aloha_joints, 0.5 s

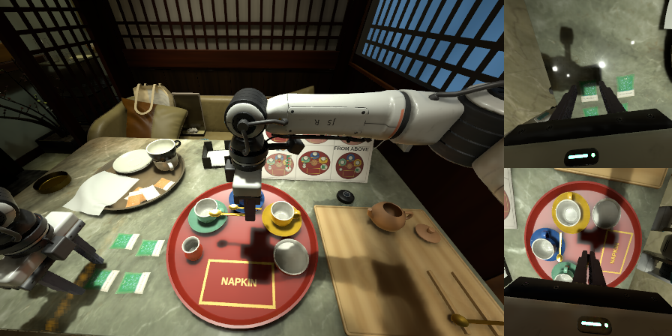R joints 98 13 -94 95 -82 88 -5, 418 -3 135, -1 -1 -100, -100 7 1, 6. L joints 100 89 -114 125 -98 78 -57, 324 392 33, 0 0 -100, 100 -7 0, 55. Torso joints 287. Base. Camera 154 -2 514, 75 -1 -66, -2 -100 0
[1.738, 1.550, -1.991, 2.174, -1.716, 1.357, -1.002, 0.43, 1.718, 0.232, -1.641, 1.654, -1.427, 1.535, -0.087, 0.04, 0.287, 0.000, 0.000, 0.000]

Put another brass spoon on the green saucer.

[1.739, 1.551, -1.990, 2.174, -1.714, 1.357, -1.003, 0.43, 1.587, -0.065, -1.714, 1.279, -1.518, 1.440, -0.163, 0.00, 0.287, 0.000, 0.000, 0.000]
